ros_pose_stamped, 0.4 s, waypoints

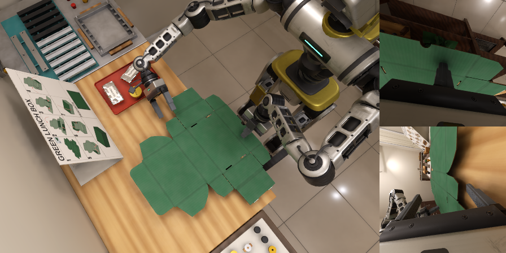R 540 -210 82, 10 93 -35, 32 -36 -87, 110. L 318 34 5, 43 2 -90, -4 100 0, 0. Base. Camera 719 194 1038, -21 -29 -93, -81 58 0
right_pose: {position: {x: 0.5405, y: -0.2101, z: 0.0822}, orientation: {x: -0.814, y: -0.106, z: -0.136, w: 0.554}}
right_gripper: {position: 0.1100}
left_pose: {position: {x: 0.3178, y: 0.0340, z: 0.0050}, orientation: {x: -0.018, y: 0.975, z: 0.005, w: 0.220}}
left_gripper: {position: 0.0000}
base: {forward: 0.0000, left: 0.0000, turn_left: 0.000}

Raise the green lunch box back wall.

right_pose: {position: {x: 0.5405, y: -0.2002, z: 0.0786}, orientation: {x: -0.802, y: -0.070, z: -0.131, w: 0.579}}
left_pose: {position: {x: 0.3169, y: 0.0341, z: 0.0001}, orientation: {x: -0.018, y: 0.975, z: 0.005, w: 0.220}}
